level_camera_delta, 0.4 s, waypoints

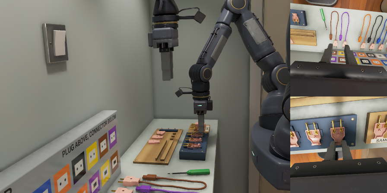R 208 354 1169, 0 100 1, 25 -1 97, 16. L 56 91 796, 1 100 0, -25 0 -97, 30. Base. Camera 417, -1 18 98, 100 5 0

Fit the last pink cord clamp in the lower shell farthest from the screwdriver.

R500504500500500500484 L500500500 B500500500
